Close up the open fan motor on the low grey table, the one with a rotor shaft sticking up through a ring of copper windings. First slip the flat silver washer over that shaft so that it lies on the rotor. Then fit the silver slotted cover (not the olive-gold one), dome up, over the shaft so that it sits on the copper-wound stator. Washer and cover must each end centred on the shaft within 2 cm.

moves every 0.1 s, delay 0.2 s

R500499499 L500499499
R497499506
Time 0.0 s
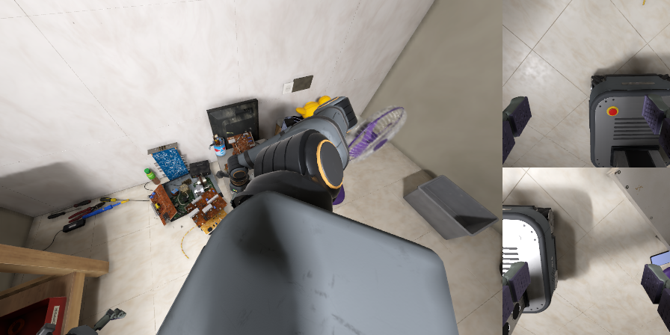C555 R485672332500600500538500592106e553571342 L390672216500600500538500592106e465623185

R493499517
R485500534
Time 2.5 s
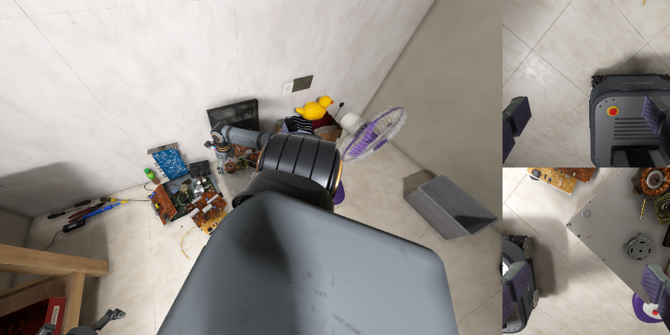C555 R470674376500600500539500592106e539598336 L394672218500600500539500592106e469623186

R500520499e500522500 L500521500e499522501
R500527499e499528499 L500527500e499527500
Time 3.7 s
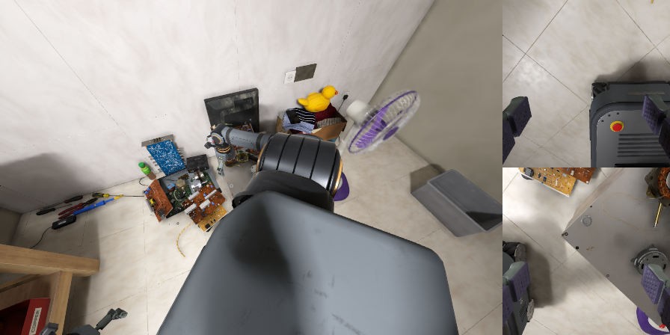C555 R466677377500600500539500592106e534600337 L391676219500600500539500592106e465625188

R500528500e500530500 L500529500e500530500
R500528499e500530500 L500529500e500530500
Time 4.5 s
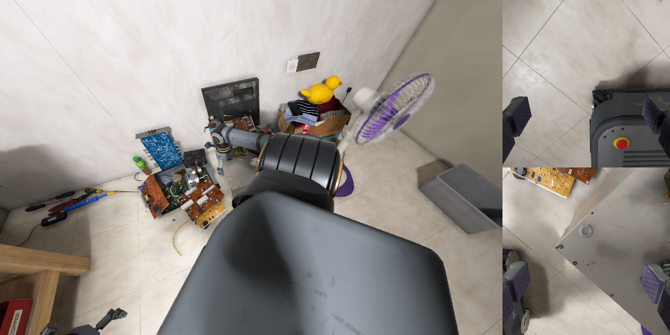C554 R469678377500600500539500592106e537601337 L393677220500600500539500592106e468626188

R501521499e503525503 L500522500e499529501
R500514500e502518503 L500515500e499522501
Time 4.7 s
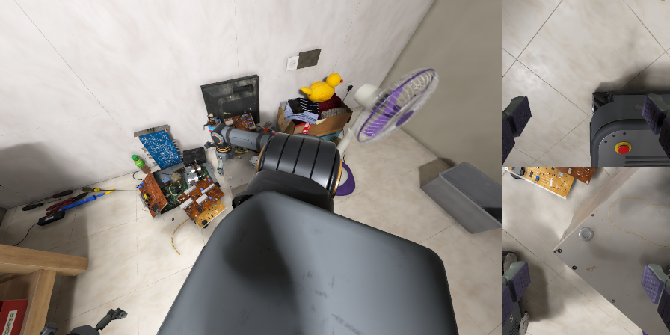C555 R469677375500600500538500592106e536600335 L393676217500600500538500592106e468625186

hold
hold
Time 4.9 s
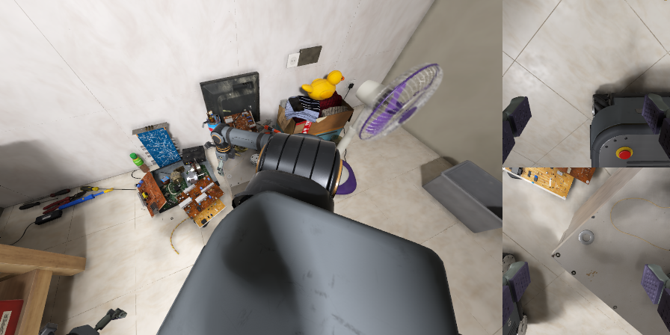C555 R473678376500600500538500592106e541601336 L397676218500600500538500592106e472626187

hold
R500500499
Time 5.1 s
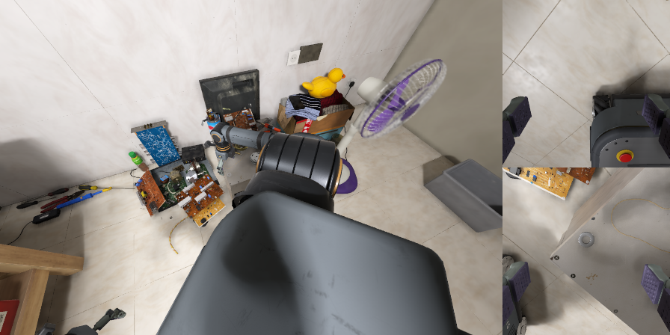C555 R471676375500600500539500592106e539600336 L395675217500600500539500592106e470626186

hold
hold
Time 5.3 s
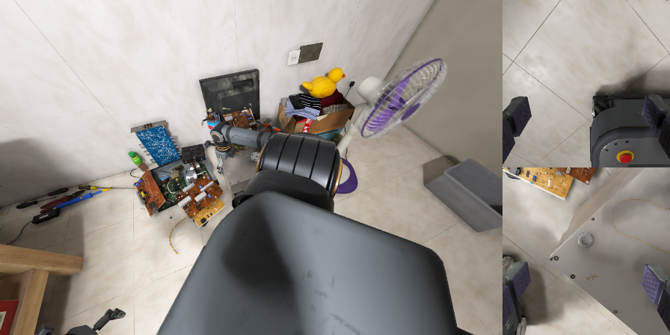C555 R471676375500600500538500592106e539599336 L395674217500600500539500592106e470625186

hold
R501508499501500500460
R501518499501500500460
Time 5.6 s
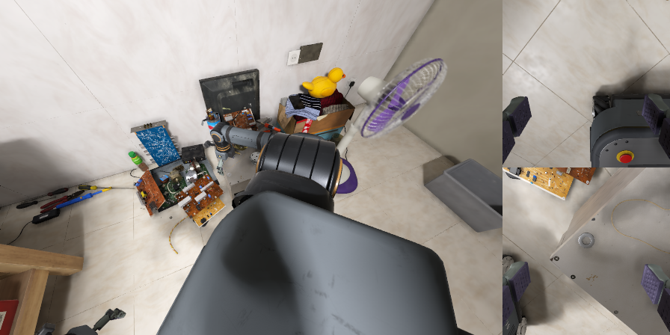C555 R471676375500600500538500592106e539600336 L395675217500600500539500592106e470625186

R501530499501500500460
R500537499
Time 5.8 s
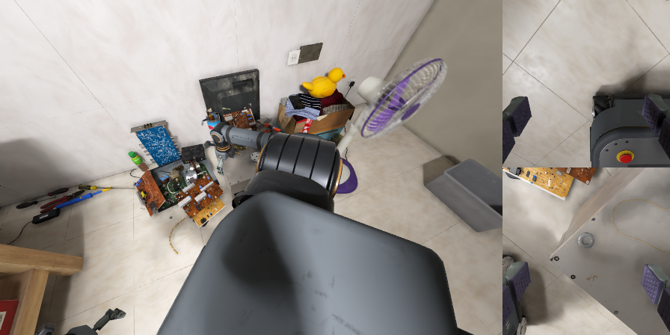C555 R471676375500600500538500592106e539600336 L395675217500600500539500592106e470625186

R500536500501500500460
R500531499501500500460
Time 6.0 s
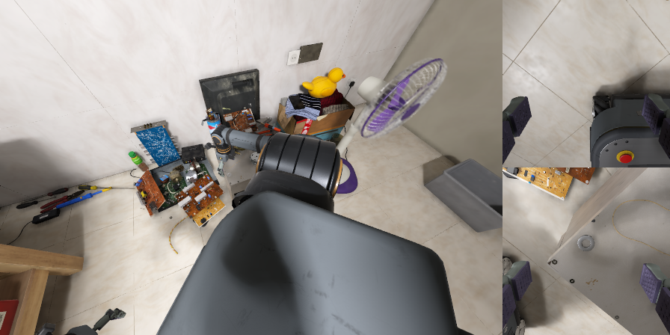C555 R471680375500600500539500592100e537603334 L395675217500600500539500592106e470625186

R500523499501500501460
R501517499501500501467
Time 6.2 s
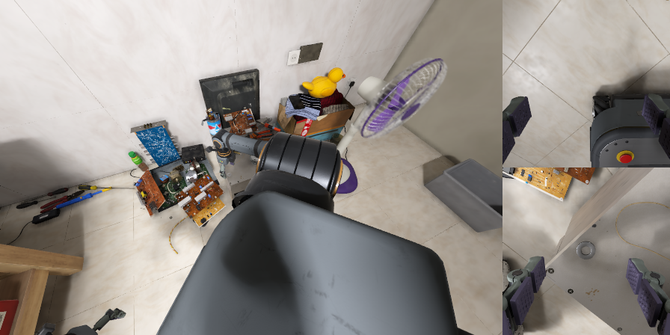C555 R471687375500600500538500592075e535606331 L395675217500600500539500592106e470625186

R501511500
R500505499500500500500
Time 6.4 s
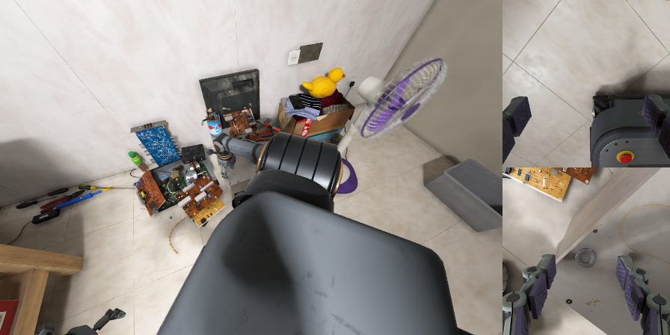C555 R471691375500600500538500592059e533608329 L395675217500600500539500592106e470625186

hold
hold
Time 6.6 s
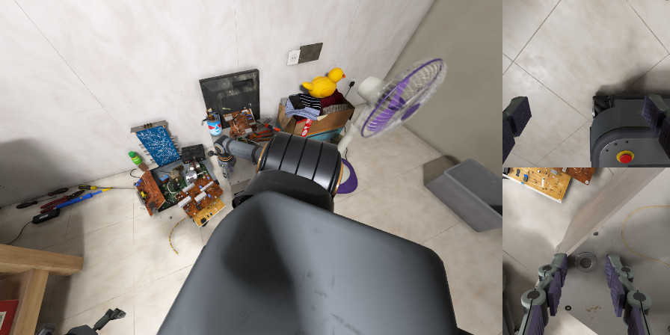C555 R471693375500600500538500592035e532609329 L395675217500600500539500592106e470625186

hold
hold
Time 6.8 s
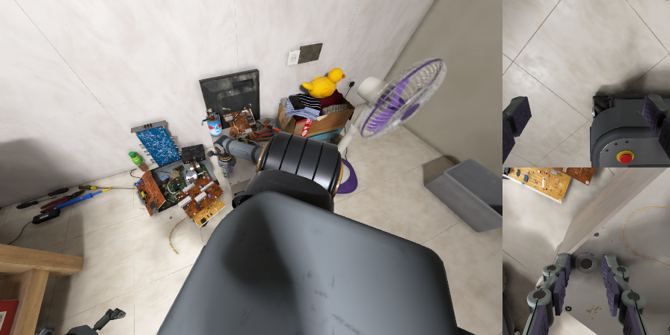C555 R471693376500600500538500592033e531609329 L395675217500600500539500592106e470625186

hold
R501503500500500500490
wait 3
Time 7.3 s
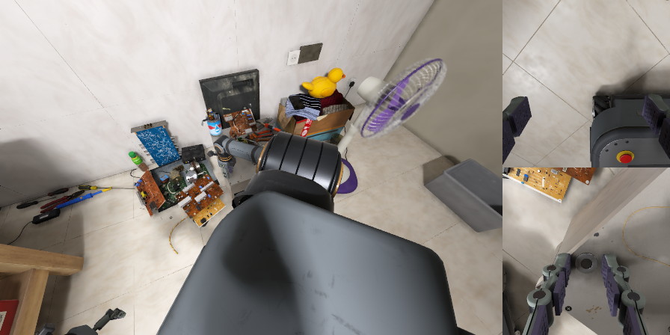C555 R471693376500600500538500592033e531609329 L395675217500600500538500592106e469625186

R501503499
R501503499501500500497
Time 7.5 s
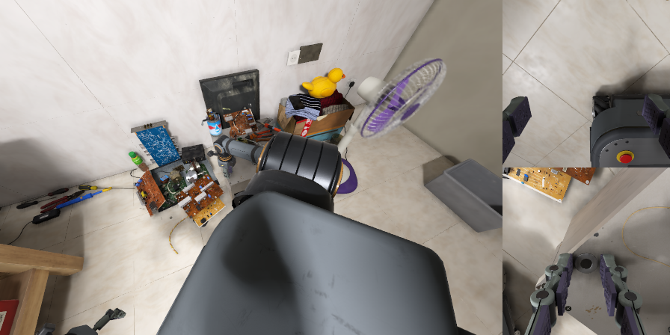C555 R470693376500600500538500592024e531609329 L395675218500600500538500592106e469625187

hold
hold
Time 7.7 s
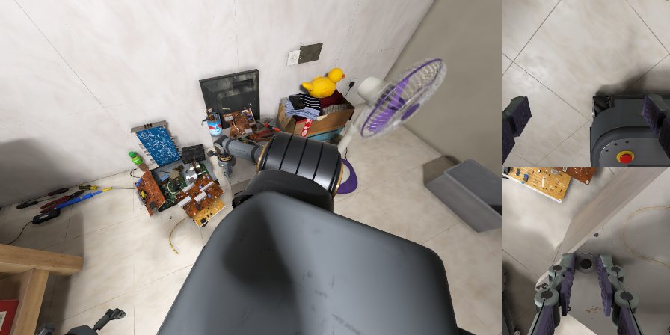C555 R471693376500600500538500592024e531609329 L395675217500600500539500592106e469625186

hold
R501503499500500500500
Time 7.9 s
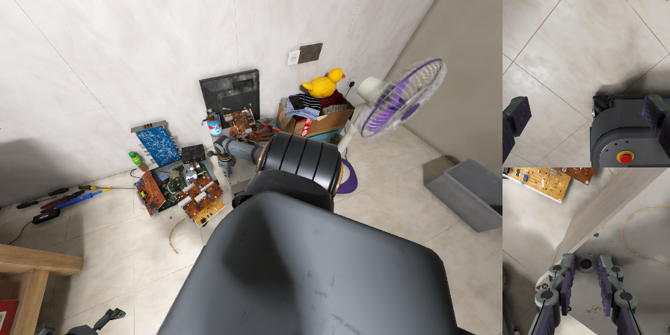C555 R470693376500600500538500592023e531609329 L395675218500600500539500592106e469625186

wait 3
R501493499
R501482500
R500465502501502500500
R499451505501504501500
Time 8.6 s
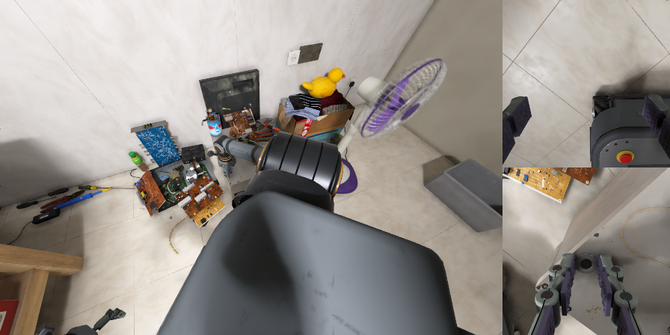C555 R471693376500600500538500592023e531609329 L395675218500600500538500592106e469625186

R499446512502510502500
R498447519502517503500
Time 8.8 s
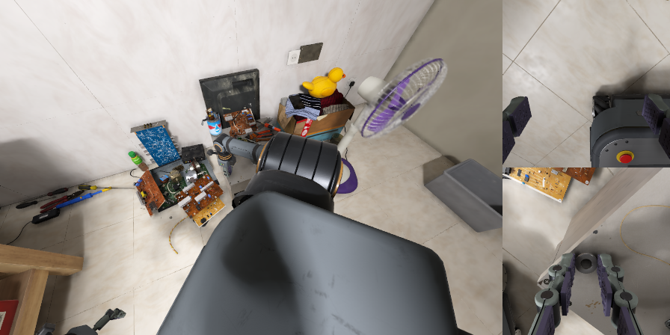C554 R470687377500600500538500593023e533605332 L396673218500600500538500593106e471623188

R497453528503522503500
R496459536503524504500
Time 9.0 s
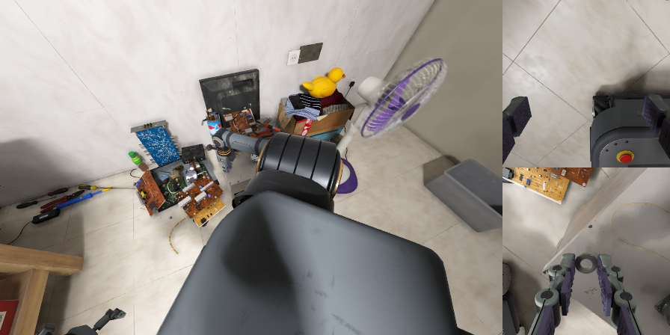C555 R470681377499600502542499591023e537603334 L395675217500600500539500592106e470625186

R495468544504525504500
R495475549504525504500
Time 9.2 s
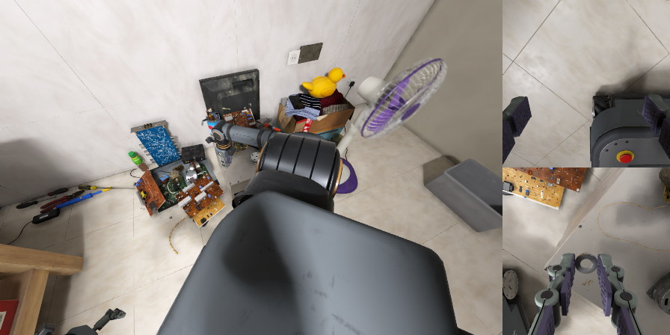C555 R470674380498600503552498586023e539598338 L395675217500600500539500592106e470625186

R495483553504525504500
R494488554504525504500
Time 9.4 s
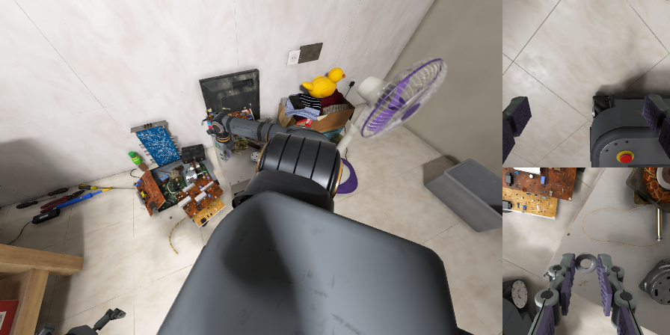C555 R469668387496600506562498578023e538594341 L395675217500600500539500592106e470625186

R494491555505525504500
R494492554505524504500
